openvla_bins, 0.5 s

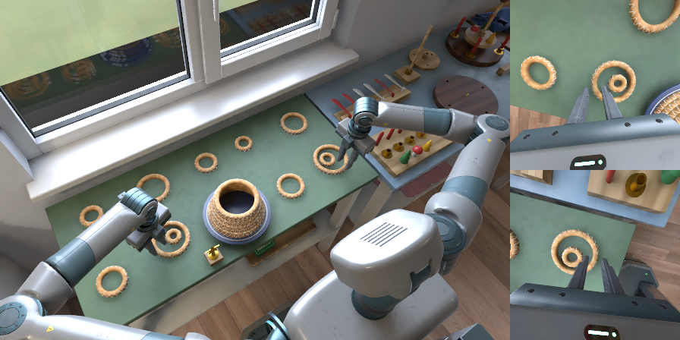R 317 -29 1324, -4 55 83, 60 68 -42, 31. L -293 229 1124, -4 55 83, 54 -69 48, 30. Base. Camera 1131, 4 -55 -83

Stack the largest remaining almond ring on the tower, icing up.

127 142 149 128 128 128 46 128 128 128 128 128 128 60 128 128 128
